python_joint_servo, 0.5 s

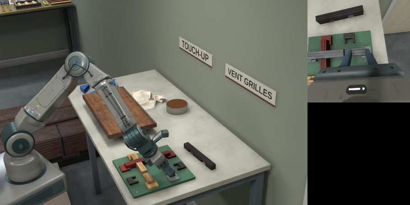R joints 15 44 -50 111 94 47 76, 469 -422 57, 54 -19 -82, -34 -94 -1, 43. Torso joints 500. Base. Camera -402 -1343 993, 59 67 -45, 73 -68 -5
arm.servo_j([0.268, 0.771, -0.873, 1.929, 1.643, 0.819, 1.325])
arm.gripper.move(0.043)
torso.move(0.500)
base.move(0.000, 0.000, 0.000)

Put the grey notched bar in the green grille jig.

arm.servo_j([0.274, 0.787, -0.858, 1.933, 1.671, 0.807, 1.294])
arm.gripper.move(0.033)
